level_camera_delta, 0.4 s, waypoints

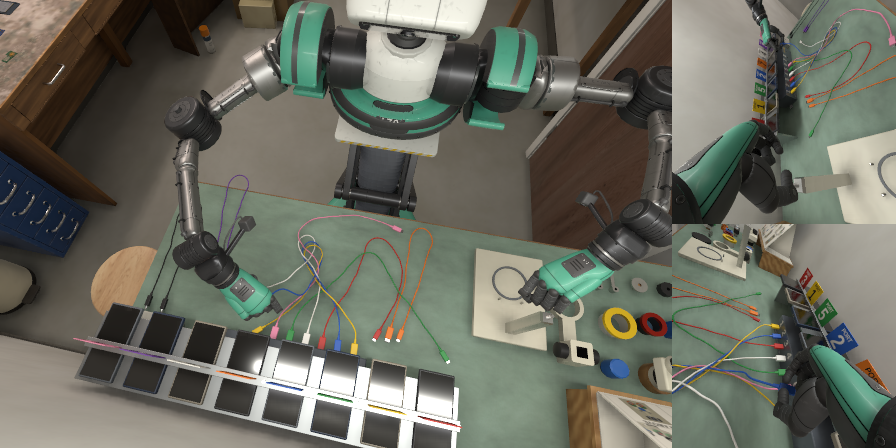R -160 780 171, 7 100 7, 73 -1 -68, 2, tips 17 35 106, 18 58 107, 6 45 63, -10 43 56, -22 42 51. L 407 678 147, 8 93 -36, 97 0 23, 14, tips 17 -27 106, 17 -67 108, 7 -44 74, -10 -40 66, -21 -39 60. Base. Camera 909, 0 91 42, 100 0 0

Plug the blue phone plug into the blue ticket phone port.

R475568510489533510499t501506497i501495497m500500500r500500500l500500500 L500500500500500500501t500500500i500500500m500500500r501500500l500500499 B500500500
